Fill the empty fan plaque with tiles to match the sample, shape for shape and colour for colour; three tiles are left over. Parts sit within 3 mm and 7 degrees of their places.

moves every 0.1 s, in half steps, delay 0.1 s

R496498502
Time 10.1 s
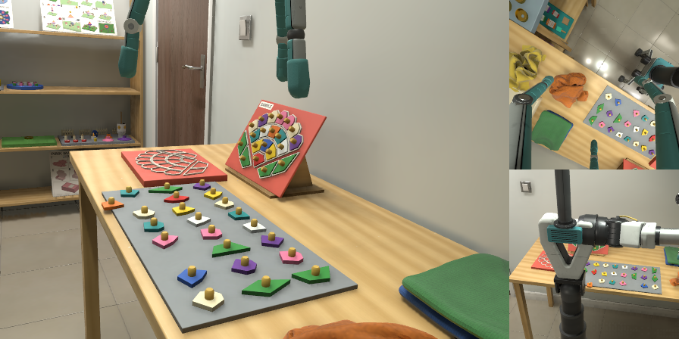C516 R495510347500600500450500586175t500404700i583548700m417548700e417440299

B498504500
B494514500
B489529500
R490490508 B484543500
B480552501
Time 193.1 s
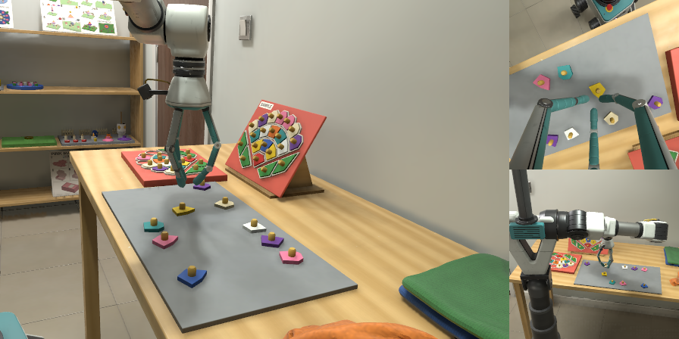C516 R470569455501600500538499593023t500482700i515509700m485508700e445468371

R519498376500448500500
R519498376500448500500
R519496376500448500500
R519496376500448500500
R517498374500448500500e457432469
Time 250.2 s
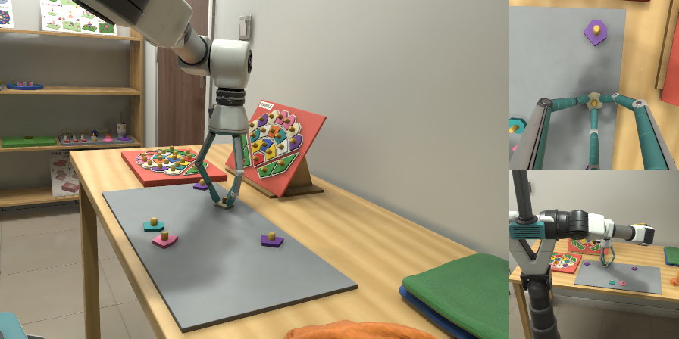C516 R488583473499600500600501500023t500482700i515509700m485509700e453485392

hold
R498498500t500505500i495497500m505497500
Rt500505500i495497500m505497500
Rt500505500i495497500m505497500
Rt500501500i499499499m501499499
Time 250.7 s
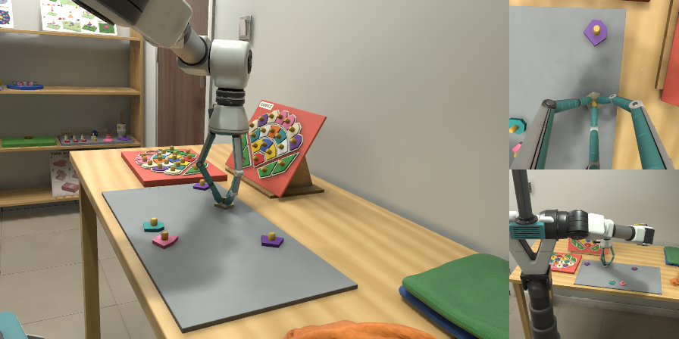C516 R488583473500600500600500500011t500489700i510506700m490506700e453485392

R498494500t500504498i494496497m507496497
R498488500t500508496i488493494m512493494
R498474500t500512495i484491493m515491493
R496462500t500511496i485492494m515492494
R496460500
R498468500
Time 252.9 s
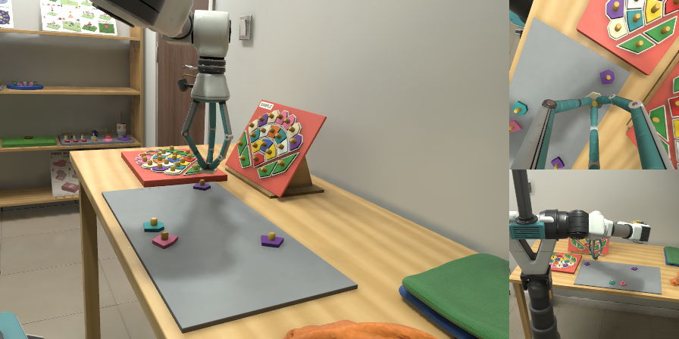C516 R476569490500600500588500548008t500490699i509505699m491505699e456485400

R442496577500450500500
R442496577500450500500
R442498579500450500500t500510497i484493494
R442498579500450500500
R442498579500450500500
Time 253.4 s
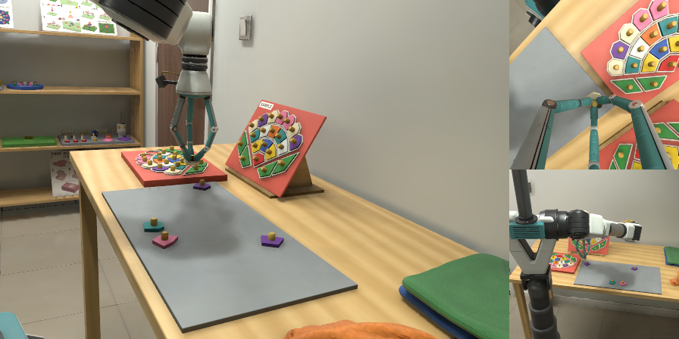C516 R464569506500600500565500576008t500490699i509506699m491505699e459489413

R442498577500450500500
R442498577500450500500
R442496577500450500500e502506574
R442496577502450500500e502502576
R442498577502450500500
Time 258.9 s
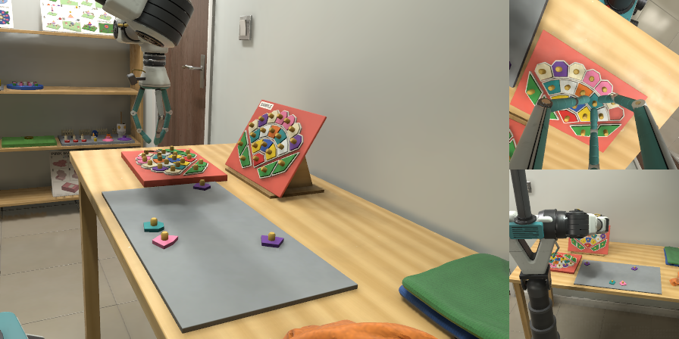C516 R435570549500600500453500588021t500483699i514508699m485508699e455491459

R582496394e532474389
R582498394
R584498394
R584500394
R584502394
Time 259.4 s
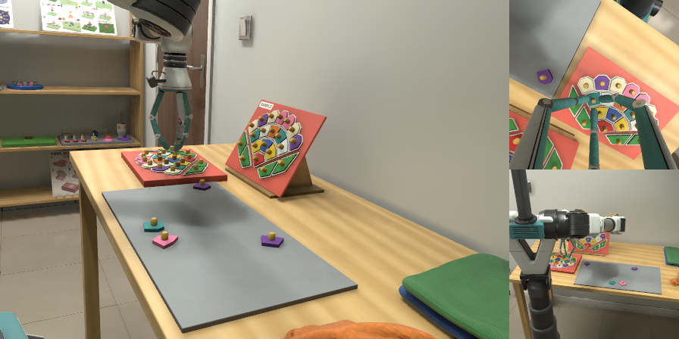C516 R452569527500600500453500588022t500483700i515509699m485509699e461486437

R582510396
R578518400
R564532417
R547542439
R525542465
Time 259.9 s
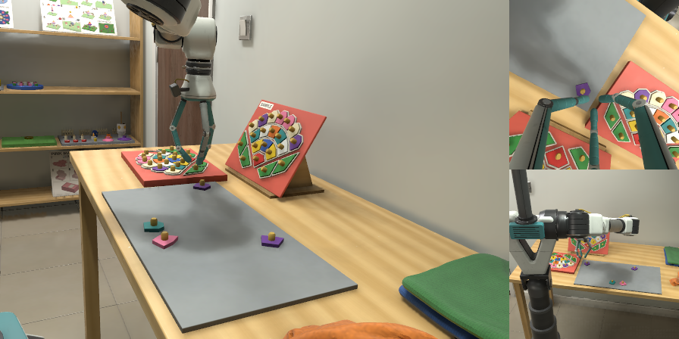C516 R469572507500600500453500588022t500483700i515509699m485509699e462483417

R512532486e498502492
R502518496
hold
hold
hold
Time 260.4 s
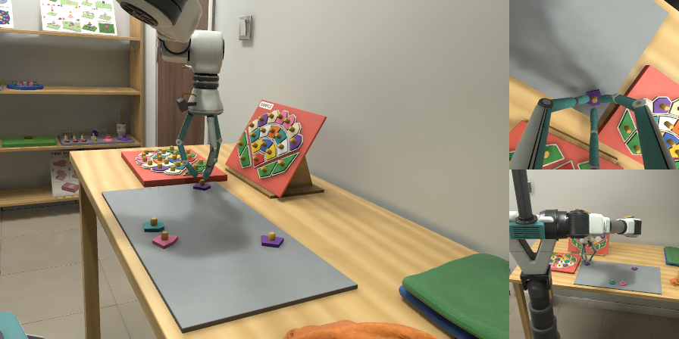C516 R473579502500600500453500588022t500483700i515509699m485509699e461483414

R496502502
R496508502
R496516502
R498522500
R498520500
R498514500
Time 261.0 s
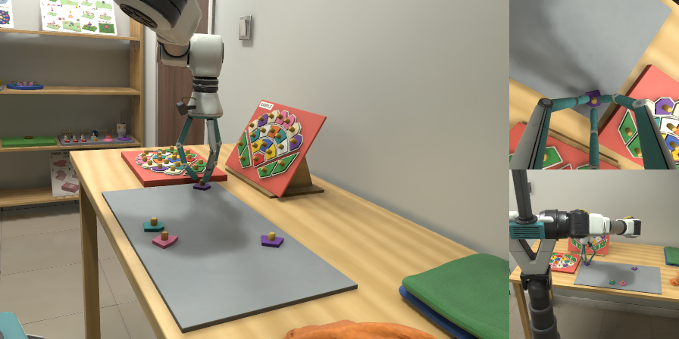C516 R473581503500600500453500588022t500483700i515509699m485509699e461484415

R496506500
hold
hold
R498498500t500503500i498499500m502499500
Rt500506500i496498500m504498500
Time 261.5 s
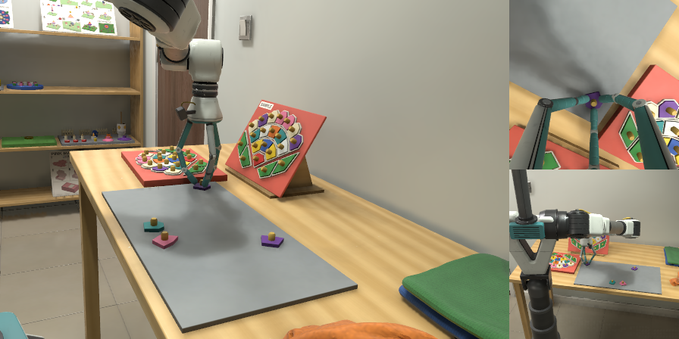C516 R472583503500600500453500588022t500483700i515509699m485509699e460485415

Rm504498500
Rt500506500i496498500m504498500
Rt500506500i496498500m504498500
Rt500506500i496497500m504498500
R498496500t500503499i497498499m503498499
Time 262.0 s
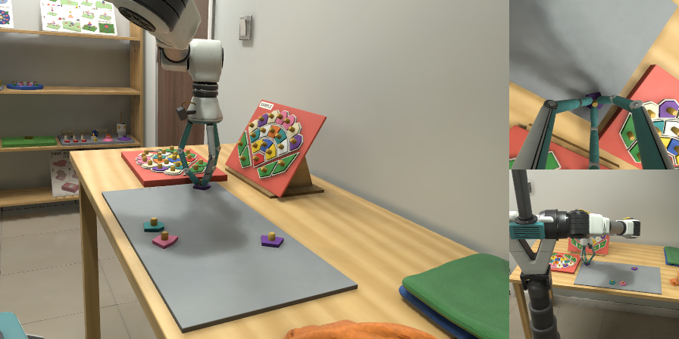C516 R472583503500600500453500588011t500490700i511507700m489506700e460485415

R498490500t500506497i492495496m508495496
R498482500t500510495i487492494m513492494
R496468500t500511495i486491494m514492494
R496460500
R496462500
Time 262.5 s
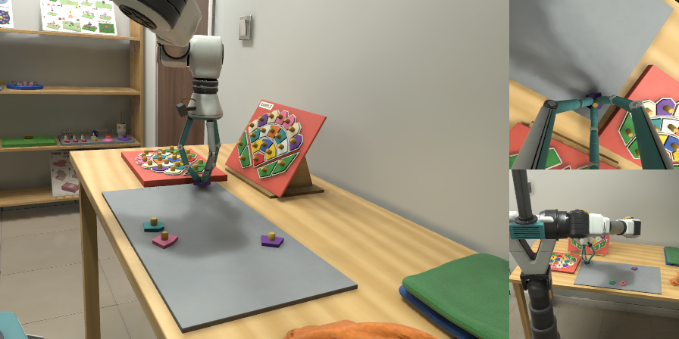C516 R473580503500600500453500588008t500492699i509506699m490506699e461484415

R498472500
R498484500
hold
hold
hold
R496488502502494500500
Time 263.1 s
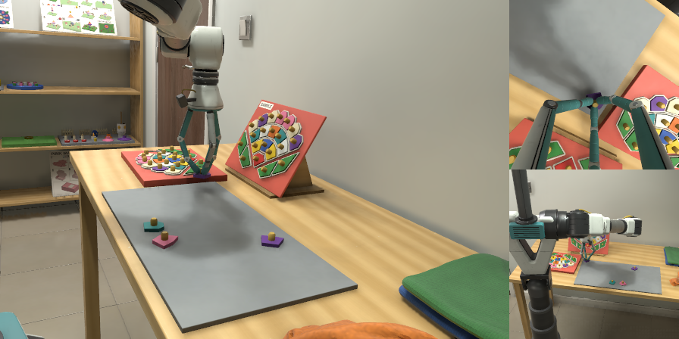C516 R472576502500600500453500588008t500492699i509506699m490506699e461482414

R496480504502486502500
R488468514502474502500
R479464528500462500500
R465466549500454500500
R457474563500452500500
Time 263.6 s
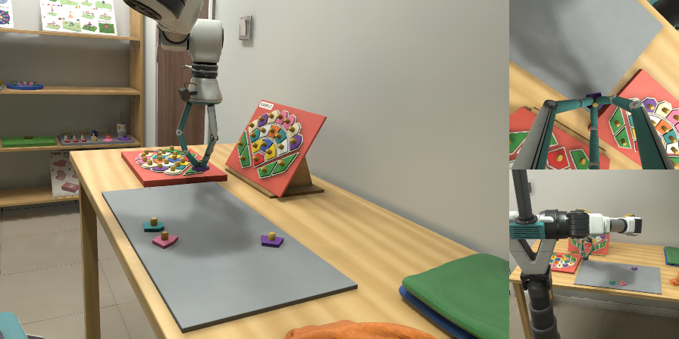C516 R471572505500600501440499580008t500492699i509506699m490506699e462481415

R451480571500452500500
R448488575500452500500
R448492577500452500500e503502572
R448494577500452500500t500509497i486492494m514493494
R448496577500450500500
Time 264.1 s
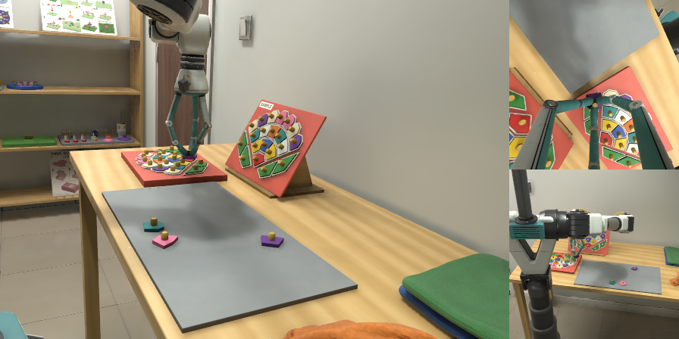C516 R461569520499600500417499556008t500492699i509506699m490506699e463482427

R446496575500450498500
R448496577500450498500
R446496577500452498500
R448498577500452500500
R446498577502452500500
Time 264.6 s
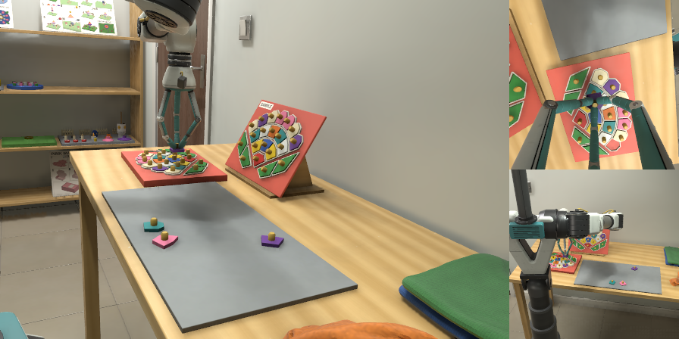C516 R451569535500600500403500524008t500492699i509506699m490506699e462483443

R448498577502452500500
R448498577502452500500
R448498577500452500500
R448498575500450500500e476492581
R446500575500450498500e474490581
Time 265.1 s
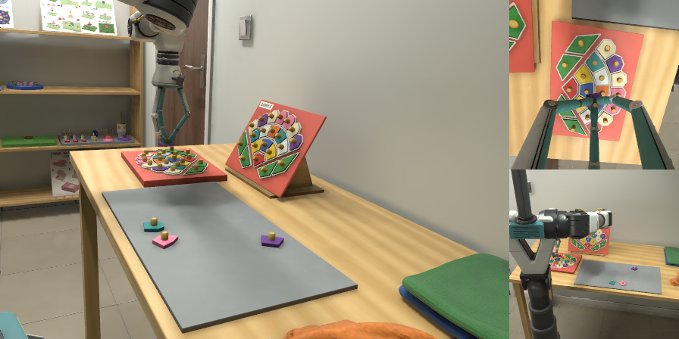C516 R441569551499600500400499490008t500492699i509506699m490506699e458483460

R448502577502452498500
R446508575502454500500
R449510573502458500500
R457518561500466500500
R467524547500478498500
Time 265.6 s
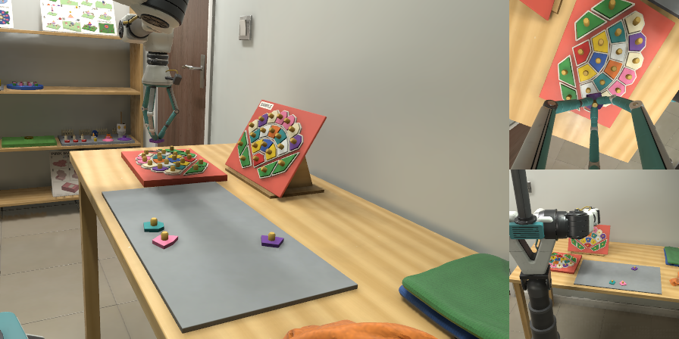C516 R432570564499600500408499461008t500492699i509506699m490506699e452482476

R479524528500488500500
R488520514
R496510504502498500500
hold
hold
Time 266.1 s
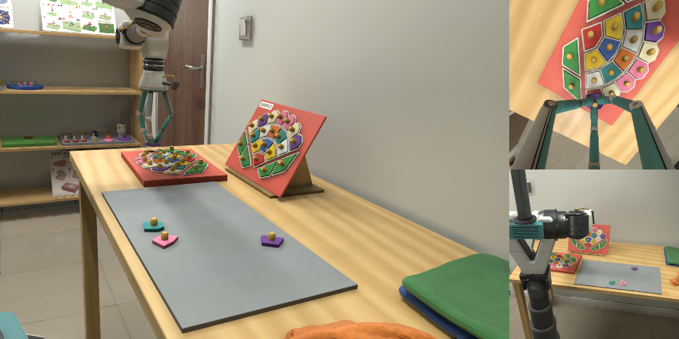C516 R428575571499600500412499452008t500492699i509506699m490506699e447484482

hold
Rt500508497i485492493m515494494
hold
R496502500
R498506498
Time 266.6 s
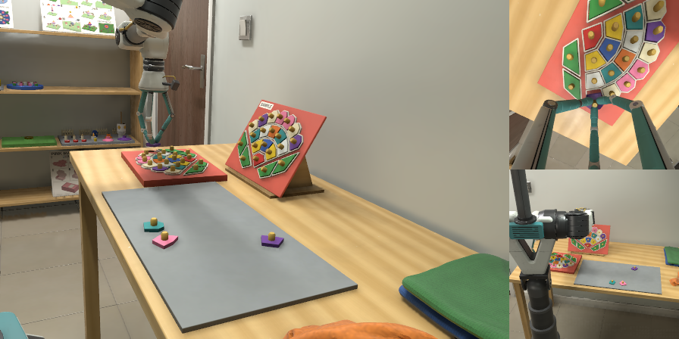C516 R428575571499600500412500452008t500492699i509506699m490506699e447484482

R498512498
R498518498
R498522500
R498520500
R498516500
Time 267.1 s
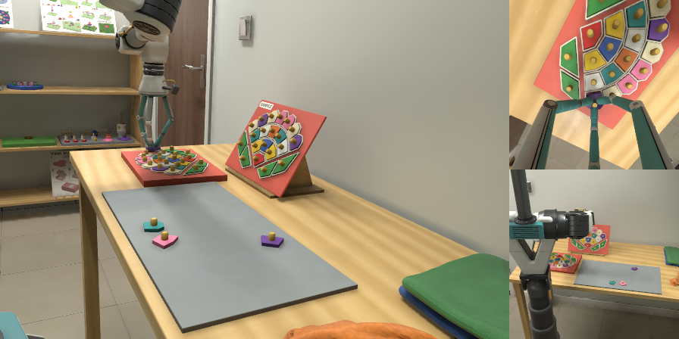C516 R428578570499600500412499452008t500492699i509506699m491506699e446486482

R498512500
R498510500
hold
hold
R498500500
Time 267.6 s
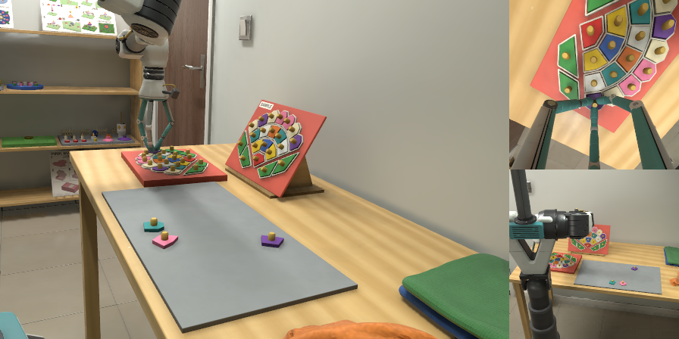C516 R428581570499600500412500452008t500492699i509506699m490506699e445487482

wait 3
Rt500506498i489494496m511495496
Rt500502500i496498499m504498499
Rt500499500i501500500m499500500
Rt500499500i501501500m499501500
Rt500498500i501501500m498501500
Rt500498500i502501500m498501500
Rt500494500i504502500m496503500
Rt500494500i506503500
Ri504502500m497502500
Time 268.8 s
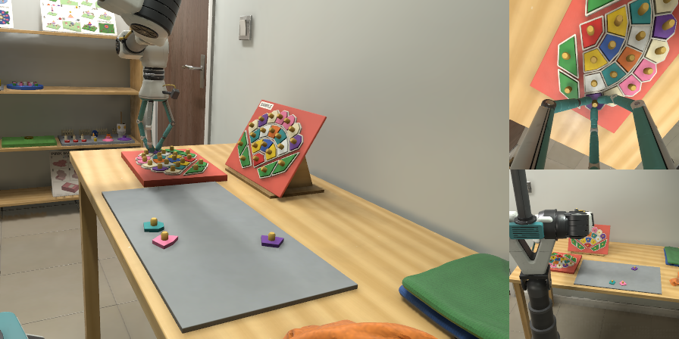C516 R428581570499600500412500452015t500487699i512508699m487508699e445487482

hold
R496496500t500499500
R496486500
R496470498498500498500
R500444494i499499500m500499500
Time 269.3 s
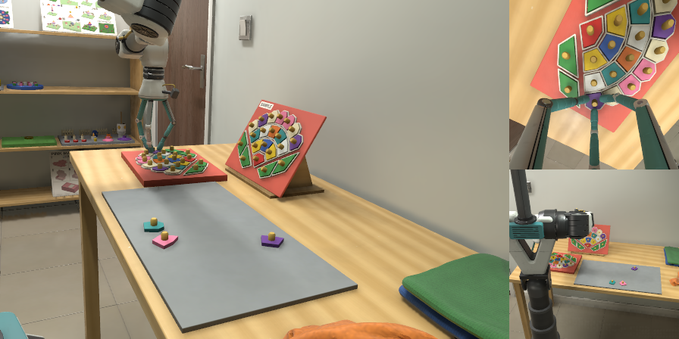C516 R428580570499600500412500452024t500483699i516510699m484510699e445487482

R502424484t500496500i502501500m497501500
R509408462i503501500
R515406436e553452439
R524420407e560456415
R528436389
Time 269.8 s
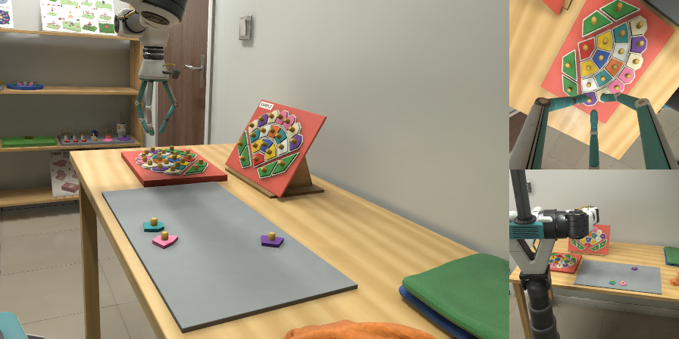C516 R430565564501600500412500452030t500479699i519510699m482510699e451481477

R530456377
R531468373
R531478371
R531480369
R531482369
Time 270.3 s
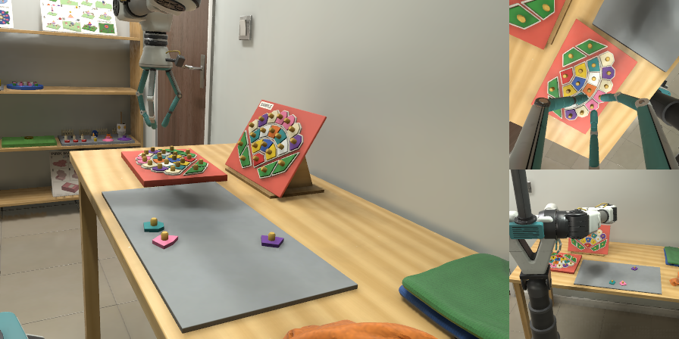C516 R437557539501600500412501452030t500479699i519511699m482511699e462475454

R531482369
R531482369
R531482371e503470364
R533482371
R531482373
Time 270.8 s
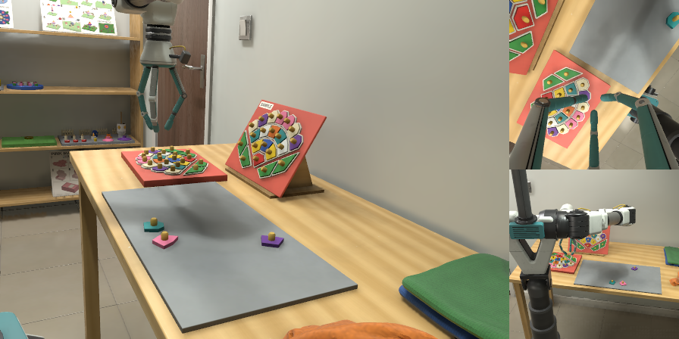C516 R444554512500600500412500452030t500479699i519511699m482511699e466472427

R528484387
R522486406
R515490434
R509492458
R504494478
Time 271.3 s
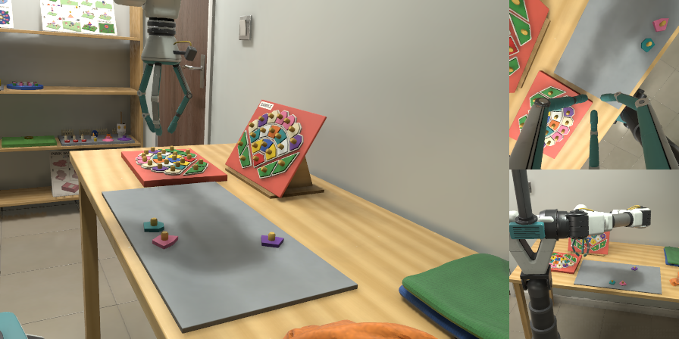C516 R449551493500600500412500452030t500479699i519511699m482511699e463466404

hold
hold
hold
hold
hold
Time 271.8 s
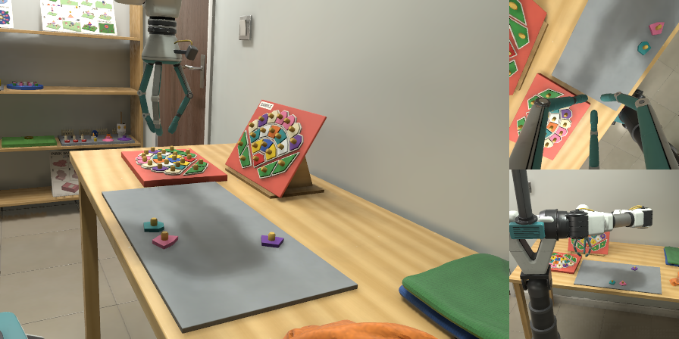C516 R450551490500600499412500452030t500479699i519511699m482511699e462466401

hold
hold
hold
hold
hold
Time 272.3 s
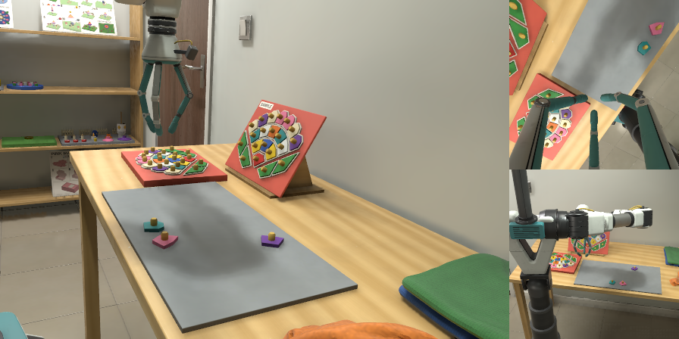C516 R450551490500600499412500452030t500479699i519511699m482511699e462466401

done
